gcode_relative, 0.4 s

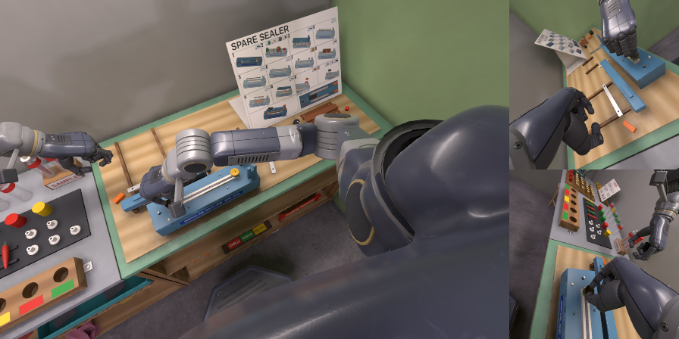R 406 46 110, 0 0 -100, 49 87 0, 1, tips 14 35 124, 16 58 125, 6 44 75, -10 40 66, -21 39 59. L 579 172 135, 0 0 -100, 0 100 0, 8, tips 17 -30 106, 18 -63 107, 7 -43 74, -10 -40 66, -21 -39 59. Base. Head -30 60. Camera 90 -33 683, 43 -25 -87, -50 -87 0

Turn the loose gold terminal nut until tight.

T1 G91 G1 X0.3 Y0.5 Z0.3 A-0.1 B-0.3 C-46.5 S1.3
